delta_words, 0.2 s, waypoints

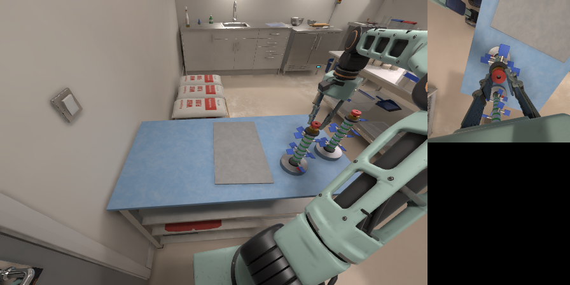R 417 389 510, 0 100 0, -64 0 76, 34. Base. Camera 680, 0 71 71, 100 0 0

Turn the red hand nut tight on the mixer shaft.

R left 3 cw 14 close 9 B500500500
